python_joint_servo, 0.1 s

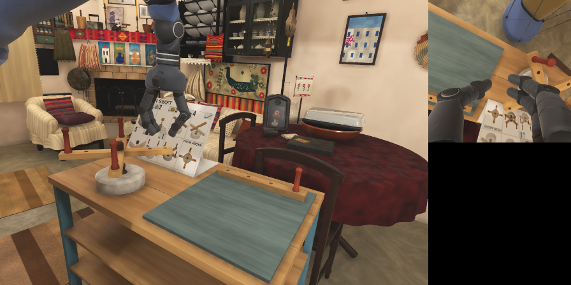R joints 124 29 -106 124 -70 26 62, 590 -38 255, -3 7 -100, -55 83 8, 31, tips 0 -27 176, 15 26 178, -15 26 178. Torso joints 633. Base. Camera 188 -628 446, 69 66 -31, 70 -71 5
arm.servo_j([2.162, 0.509, -1.852, 2.157, -1.221, 0.458, 1.085])
arm.gripper.move(0.031)
arm.move_thumb(0.000, -0.027, 0.176)
arm.move_index(0.015, 0.026, 0.178)
arm.move_middle(-0.015, 0.026, 0.178)
torso.move(0.633)
base.move(0.000, 0.000, 0.000)

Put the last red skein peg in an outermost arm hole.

arm.servo_j([2.164, 0.529, -1.917, 2.082, -1.236, 0.445, 0.964])
arm.move_middle(-0.015, 0.027, 0.178)
torso.move(0.635)
